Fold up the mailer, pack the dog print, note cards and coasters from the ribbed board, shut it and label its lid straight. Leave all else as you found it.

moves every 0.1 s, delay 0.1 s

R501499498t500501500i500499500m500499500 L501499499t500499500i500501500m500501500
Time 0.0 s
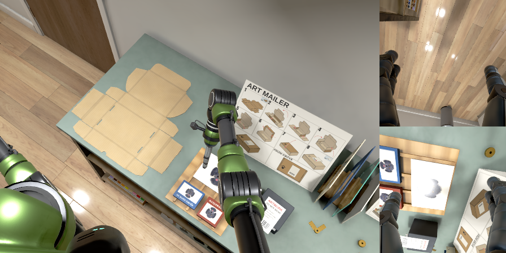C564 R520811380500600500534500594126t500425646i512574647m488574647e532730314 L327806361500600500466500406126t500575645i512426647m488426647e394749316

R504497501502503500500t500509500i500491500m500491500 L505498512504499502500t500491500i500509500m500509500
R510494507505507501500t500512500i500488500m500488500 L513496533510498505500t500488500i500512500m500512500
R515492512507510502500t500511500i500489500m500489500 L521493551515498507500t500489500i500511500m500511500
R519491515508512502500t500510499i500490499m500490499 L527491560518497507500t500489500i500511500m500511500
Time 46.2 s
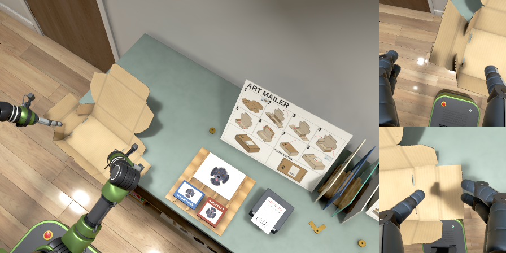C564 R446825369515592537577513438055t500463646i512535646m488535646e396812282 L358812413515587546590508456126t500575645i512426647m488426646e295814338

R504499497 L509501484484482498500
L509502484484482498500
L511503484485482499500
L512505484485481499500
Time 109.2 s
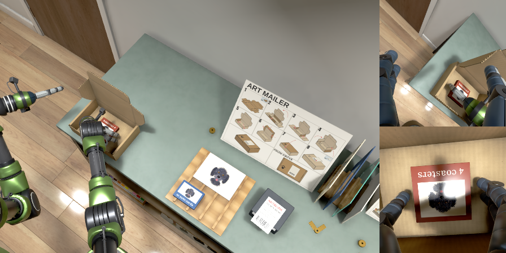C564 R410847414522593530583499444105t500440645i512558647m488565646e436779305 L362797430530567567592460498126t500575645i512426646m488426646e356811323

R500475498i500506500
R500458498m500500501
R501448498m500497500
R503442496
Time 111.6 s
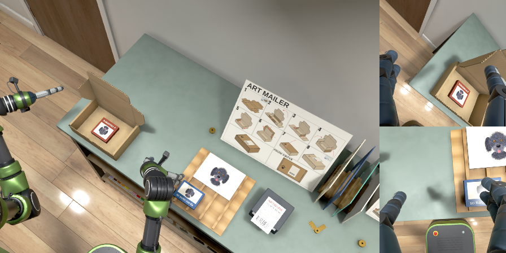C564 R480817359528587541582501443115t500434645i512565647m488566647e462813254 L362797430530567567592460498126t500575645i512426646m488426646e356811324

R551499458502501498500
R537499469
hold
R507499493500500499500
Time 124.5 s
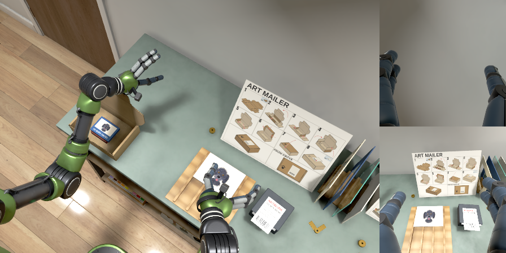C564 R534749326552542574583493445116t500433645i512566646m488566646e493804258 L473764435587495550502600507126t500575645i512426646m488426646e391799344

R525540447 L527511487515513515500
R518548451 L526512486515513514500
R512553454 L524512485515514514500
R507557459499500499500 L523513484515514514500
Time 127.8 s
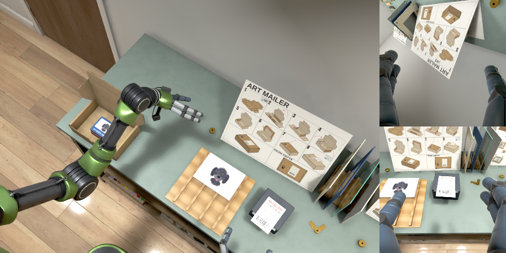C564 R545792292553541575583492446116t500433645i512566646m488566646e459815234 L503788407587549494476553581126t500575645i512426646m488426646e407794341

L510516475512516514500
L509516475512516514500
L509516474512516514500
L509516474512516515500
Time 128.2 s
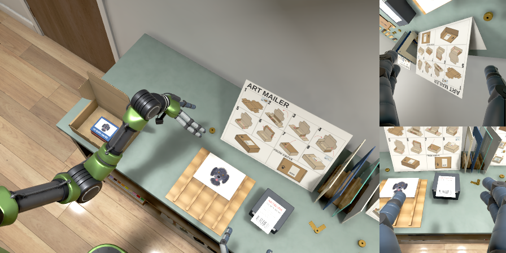C564 R545792292553541575583492446116t500433645i512566646m488566646e459815234 L506794399576564487484537591126t500575645i512426646m488426646e411793339

L509516475512516515500
L510516475512516515500
L510516475511516514500
L510516475511516514500
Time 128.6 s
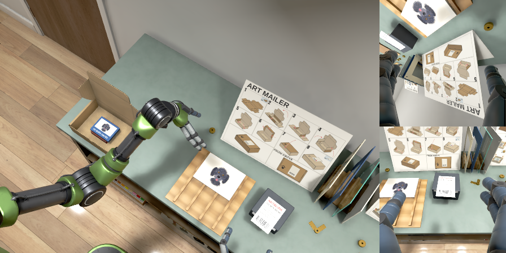C564 R545792292553541575583492446116t500433645i512566646m488566646e459815234 L509799391561577484496523597126t500575645i512426646m488426646e415792335

L511516475511517514500
L512515475511517515500
L513515476511517515500
L513515476510517515500
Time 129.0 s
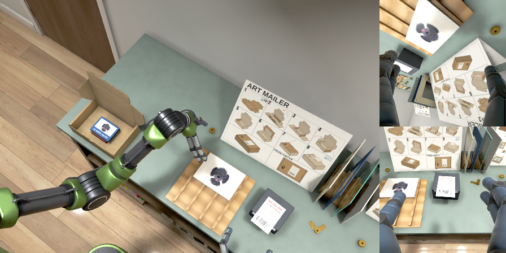C564 R545792292553541575583492446116t500433645i512566646m488566646e459815234 L513805383545588485512511599126t500575645i512426646m488426646e420791332

L515515476510517514500
L516514476510517514500
L518515477510517514500
L519514477510518514500
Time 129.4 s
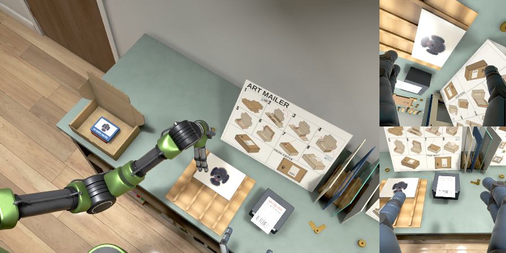C564 R545792292553541575583492446116t500433645i512566646m488566646e459815234 L518811375527596488530504595126t500575645i512426646m488426646e426788328

L521514477509518514500
L524513477509518514500
L524513479509517513500
L517508484507512509500
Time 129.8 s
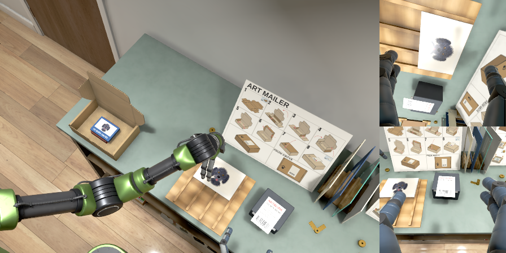C564 R545792292553541575583492445116t500433645i512566646m488566646e459815234 L525816367506600496550500587126t500575645i512426646m488426646e435780324

L509504491504507505500
R498498500
hold
hold
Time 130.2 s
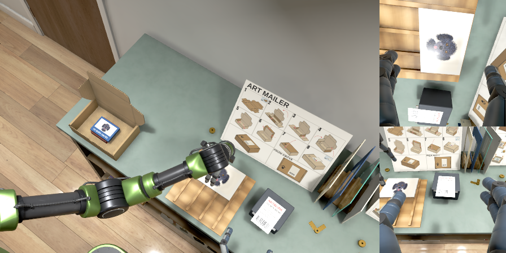C564 R545792291553541575583492446116t500433645i512566646m488566646e459815234 L529818364500600500557500582126t500575645i512426646m488426646e438777322

hold
L499517500
L500535500
L499550500
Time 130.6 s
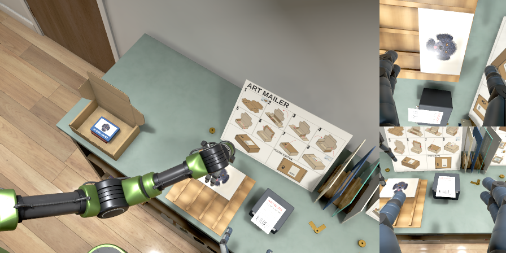C564 R545792292553541575583492446116t500433645i512566646m488566646e459815234 L529819364500600500557500582126t500575645i512426646m488426646e438777322

L499552501
L499547500
L499539500
L499532500
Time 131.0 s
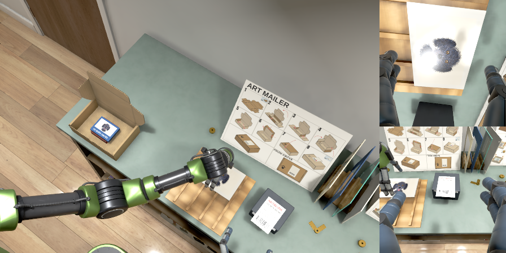C564 R545792292553541575583492446116t500433645i512566646m488566646e459815234 L529835365499600500557500582126t500575645i512426646m488426646e437778322

L498526500
L498517500
hold
hold
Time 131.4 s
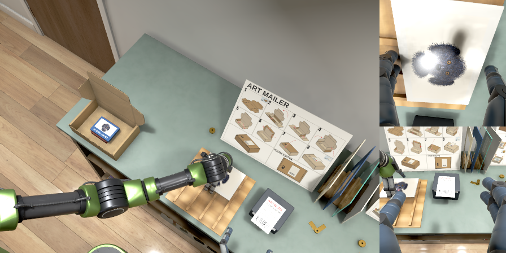C564 R545792292553541575583492446116t500433645i512566646m488566646e459815234 L529845365499600500557500582126t500575645i512426646m488426646e438777322

hold
hold
Lt500494500i500505500m500505500
hold
Lt500495500i500505500m500505500
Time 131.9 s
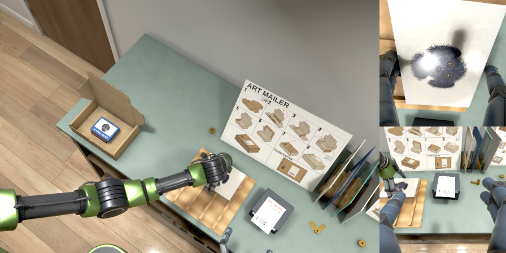C564 R545792292553541575583492446116t500433645i512566646m488566646e459815234 L529846365500600500557500582126t500574645i512427647m488427647e438777322

Lt500499500i500499500m500501500
Lt500493503i500505502m500505502
Lt500485504i500511503m500511503
Lt500480505i500515504m500515504
Lm500515504
Lt500481503i500514503m500516503
Lt500482503
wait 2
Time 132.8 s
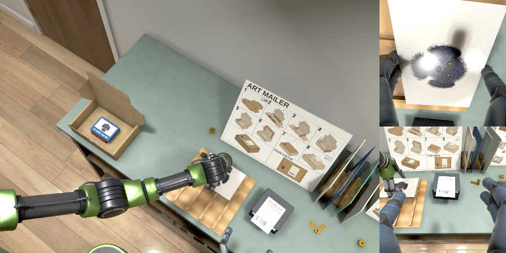C564 R545792292553541575583492446116t500433645i512566646m488566646e459815234 L529846365500600500557500582120t500568646i512431647m488431647e438778322

R496499514498497498500t500505500i500495500m500495500 L499488499
R493499528496493497500t500513500i500488500m500487500 L499476499
R489499539495491496500t500513500i500488500 L499462500
R487500542494490495500t500513500i500488500m500488500 L497454500499500501500
R485502543494490495500t500513500i500488500m500487500 L489450503493500504500
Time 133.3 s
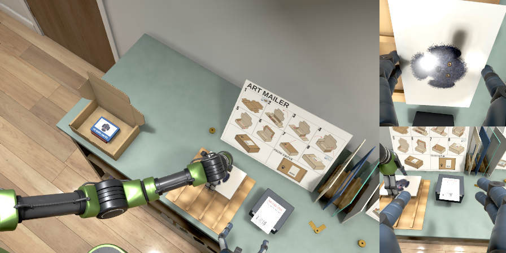C564 R544792299550542576586488451096t500443645i512557647m488556646e461815235 L529840364500600500557500582120t500568646i512431647m488431647e437778322

R484503543495489494500t500513500i500488500m500487500 L479450505487500509500
R482506542495489494500t500513500i500488500m500488500 L468451507482500513500
R481508540495489494500t500505500i500489500m500495500 L460454506480500514500
R479511539495489494500t500505500i500495500m500495500 L449459505481500513500
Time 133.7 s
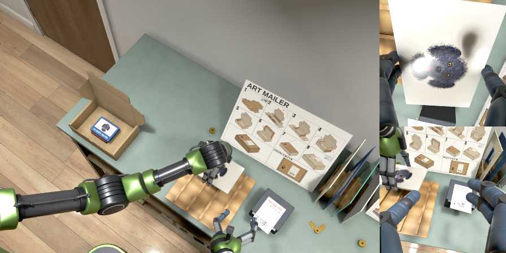C564 R539793313543544579590480462067t500458645i512543646m488542646e465815237 L524825366493599490556513582120t500568646i512431647m488431647e438776326

R478513537495489494500t500501500i500500501m500499500 L440467504484500512500
R477515536496490494500t500506500i500497500m500495500 L432474505489500509500
R476516535496490494500t500502500i500497500m500497500 L429481505494500505500
R475518533496490494500t500506499i500495499m500496500 L427488508501500500500
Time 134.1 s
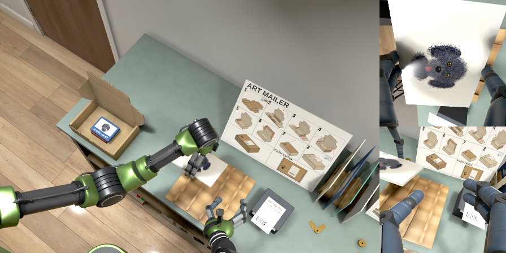C564 R533797325537546581592472474059t500462645i512539647m488538646e466814239 L507813367480594472553534577120t500568646i512431647m488431647e434778331

R474520532496490493500t500499500i500499500m500499500 L426495509507500495500
R474521530496490493500 L430504510513500491500
R473522529497490493500 L434511509517500489500
R472523528497490494500 L441518509519499487500
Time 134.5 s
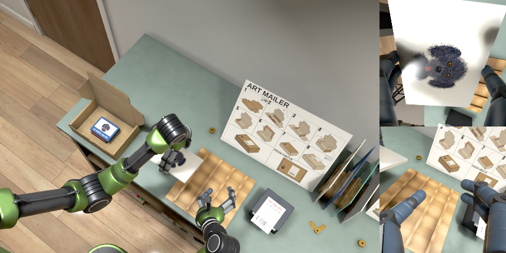C564 R525804336531547583592464486054t500465645i512535647m488535646e465814241 L484811370485596477555528579120t500568646i512431647m488431647e418793329

R473522526497491494500 L448521506519499487500
R480516519498493496500 L464516504514500491500
L480508501
hold
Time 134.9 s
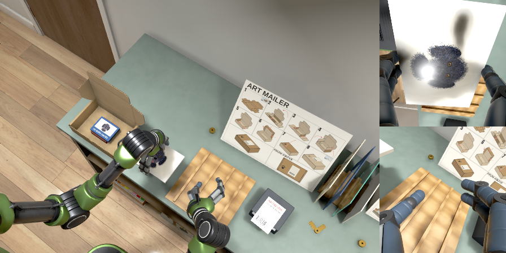C564 R516811345526548584590458496055t500464645i512536647m488535646e464814241 L468817373499600497556503583120t500568646i512431647m488431647e398807319

hold
hold
hold
B499502500
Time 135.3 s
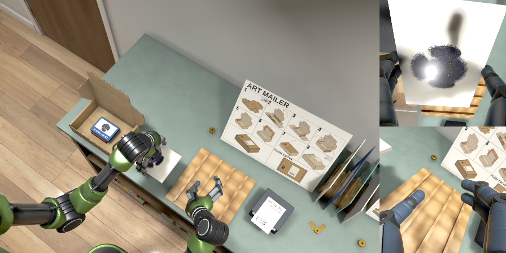C564 R515812346525548584590457498055t500464645i512536647m488535646e464814242 L466817373500600500557501582120t500568646i512431647m488431647e396808318

B495509500
B490520500
L496499500 B485530501
B480539501
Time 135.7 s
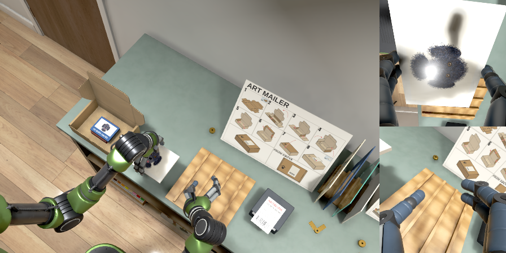C564 R512812346525548584591458498055t500464645i512536647m488535646e459814242 L463818373499600500557501582120t500568646i512431647m488431647e391808318

B476546501
B474552501
B472556501
B470558501
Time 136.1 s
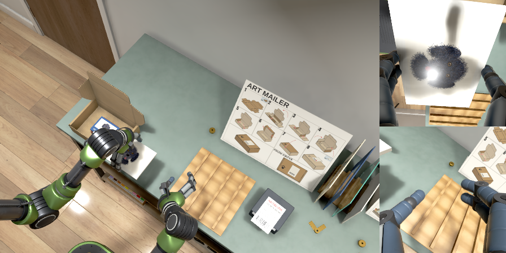C564 R486812350524548584590457498055t500464645i512536647m488535646e431814247 L436817377499600500556501583120t500568646i512431647m488431647e363808322

B470559501
B471558501
B473554501
B475549501
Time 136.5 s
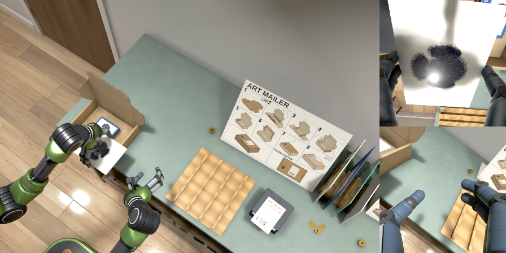C564 R460812354524548584590457498055t500464645i512536647m488535646e410814250 L411817381500600500556501583120t500568646i512431647m488431647e341808325

B478542501
R502500498500500500500 B482534501
B487525501
R502500498 Li500513503m500517504 B493515500
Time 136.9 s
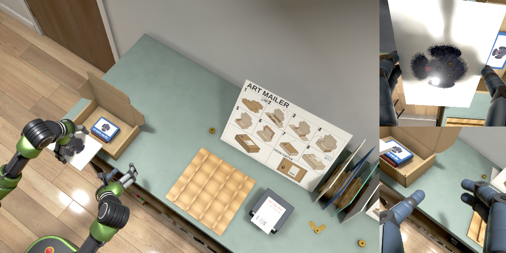C564 R439812358524548584590457498055t500464645i512536647m488535646e389814253 L389818384500600499556501583120t500568646i512431647m488431647e320808328

hold
hold
hold
hold
